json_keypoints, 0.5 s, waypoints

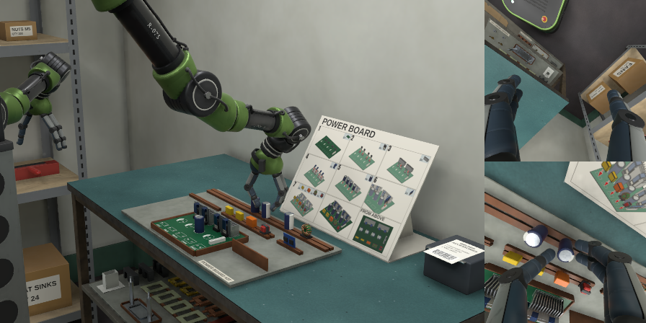R 600 -231 59, 0 0 -100, 34 -94 0, 30, tips 0 -24 145, 12 23 146, -12 23 147. L 324 412 175, 0 0 -100, -35 94 0, 126, tips 0 75 145, 12 -74 147, -12 -74 147. Base. Camera -685 -1256 654, 73 63 -28, 65 -76 0
{"right": {"points": [600.1, -231.3, 179.1, 591.4, -207.4, 59.2, 608.5, -254.2, 59.0], "thumb": [0.0, -23.9, 145.5], "index": [11.5, 22.9, 146.1], "middle": [-11.5, 23.0, 146.8]}, "left": {"points": [323.7, 411.3, 295.2, 298.6, 480.1, 175.3, 349.1, 343.0, 175.1], "thumb": [0.0, 75.2, 145.4], "index": [11.5, -74.1, 146.5], "middle": [-11.5, -74.1, 146.5]}, "base": [0.0, 0.0, 0.000]}

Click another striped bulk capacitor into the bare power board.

{"right": {"points": [599.7, -231.2, 178.3, 593.5, -213.9, 58.3, 605.9, -247.7, 58.2], "thumb": [0.0, -16.2, 145.5], "index": [11.5, 15.3, 146.9], "middle": [-11.5, 14.0, 146.8]}, "left": {"points": [323.6, 411.4, 295.2, 298.5, 480.0, 175.2, 349.0, 342.9, 175.1]}}
